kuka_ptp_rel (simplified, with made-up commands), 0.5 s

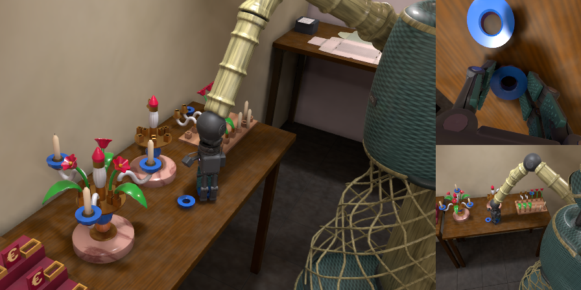R joints 120 -14 26 94 -31 -30 41, 690 127 10, -1 1 -100, 21 -98 -1, 49. Torso joints 663. Base. Camera 726 1263 885, -4 -85 -53, -100 0 8

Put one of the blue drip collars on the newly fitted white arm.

PTP_REL {A1 2.49, A2 1.74, A3 1.60, A4 1.01, A5 -0.13, A6 -2.18, A7 -2.70}
GRIP(40.1)
